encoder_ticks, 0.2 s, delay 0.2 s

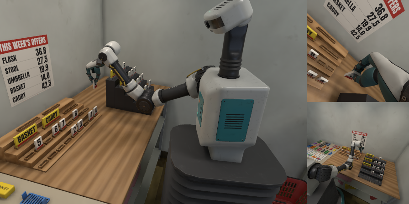R joints 56 17 91 2 -101 -1, 612 -393 215, 4 -20 -98, 98 -18 7, 3, tips 14 37 125, 24 54 126, 7 56 125, -10 41 57, -21 40 52. Torso joints 267. Base. Camera 253 622 619, 2 -90 -44, -99 -6 9
2683,2246,3087,2066,899,2036,3,14,37,125,24,54,126,7,56,125,-10,41,57,-21,40,52,267,0,0,2048

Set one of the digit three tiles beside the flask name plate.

2743,2408,3011,2211,925,2001,0,17,50,120,22,46,124,6,52,123,-11,42,56,-21,41,51,267,0,0,2048
